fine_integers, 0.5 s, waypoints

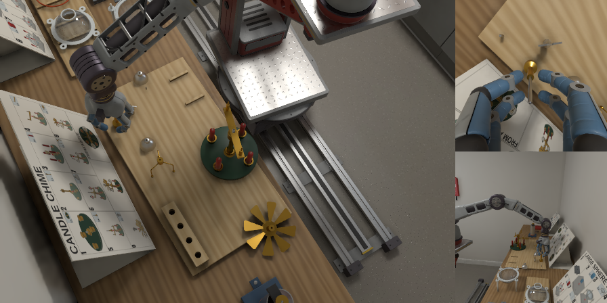R 347 -739 69, -2 1 -100, 52 86 0, 21, tips 19 -19 146, 18 18 147, -18 19 146, -18 -18 147. Base. Camera 928 -747 1143, -34 22 -92, 39 92 7
34721,-73869,6909,-8375,-30067,-131,2082,1852,-1851,14636,1842,1831,14671,-1842,1867,14646,-1842,-1831,14688,0,0,0

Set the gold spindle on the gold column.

34678,-73881,6927,-8376,-30067,-128,432,1852,-1046,14635,1842,876,14675,-1842,900,14651,-1842,-681,14696,-10,-2,-1
